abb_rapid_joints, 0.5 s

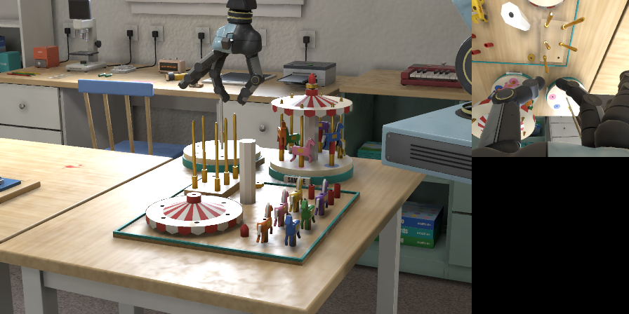R joints -1 24 14 110 -7 42 -6, 674 145 243, 9 4 -100, 90 42 10, 20, tips 0 -23 176, 30 124 157, 0 21 178, -30 125 157. Torso joints 481. Base. Camera -647 1410 575, 70 -67 -26, -70 -72 -1
MoveAbsJ [-1.1,24.1,14.4,109.6,-7.2,41.6,-5.7], vmax, fine, tool0;
g_MoveTo 19.8;
Set_thumb [0.0,-22.6,176.0];
Set_index [30.3,124.2,156.9];
Set_middle [0.0,20.6,178.1];
Set_ring [-30.3,125.1,156.5];
Set_torso [481.5];
Set_base [0.0,0.0,0.0];

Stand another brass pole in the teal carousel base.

MoveAbsJ [-1.5,24.4,14.4,110.3,-7.3,40.9,-5.2], vmax, fine, tool0;
g_MoveTo 20.0;
Set_thumb [0.0,-22.2,175.9];
Set_middle [0.0,20.4,178.1];
Set_ring [-30.3,125.3,156.2];
Set_base [-0.2,0.0,0.0];
